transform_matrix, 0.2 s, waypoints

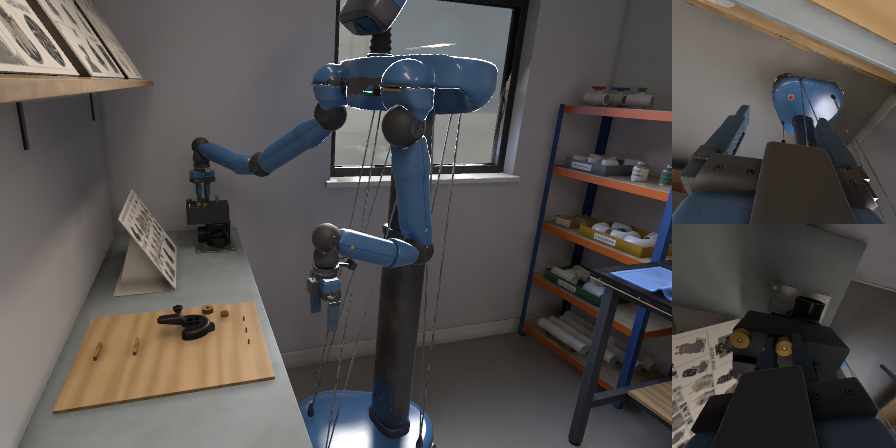R 432 -724 1060, 0 0 -100, -97 -26 0, 24. L 300 234 954, 0 0 -100, 0 -100 0, 94. Base. Camera 758 1171 1541, -44 -85 -30, -89 45 4
right matrix: 0.258 -0.966 0.005 0.432 -0.966 -0.258 0.000 -0.724 0.002 -0.005 -1.000 1.060; gripper: 0.024
left matrix: 1.000 0.003 0.002 0.300 0.003 -1.000 0.002 0.234 0.002 -0.002 -1.000 0.954; gripper: 0.094
base: 0.000 0.000 0.000

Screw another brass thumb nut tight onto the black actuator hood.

right matrix: 0.258 -0.966 0.003 0.430 -0.966 -0.258 0.002 -0.723 -0.001 -0.003 -1.000 1.061; gripper: 0.033
left matrix: 1.000 0.000 0.000 0.300 0.000 -1.000 0.000 0.234 0.000 0.000 -1.000 0.954
